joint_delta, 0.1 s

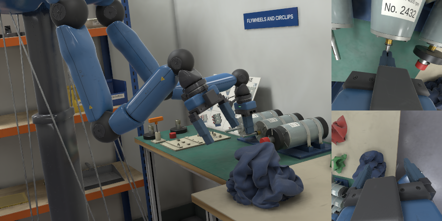R joints 12 6 125 0 -105 33, 506 -306 259, 43 -9 -90, -65 -72 -24, 94. L joints 16 23 75 4 -92 20, 576 342 97, 10 -4 -99, 57 -81 9, 3. Torso joints 753. Camera 596 -1547 562, -19 97 -18, 98 17 -11

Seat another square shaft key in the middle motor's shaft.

R499500500499500501500 L493506489480494505497
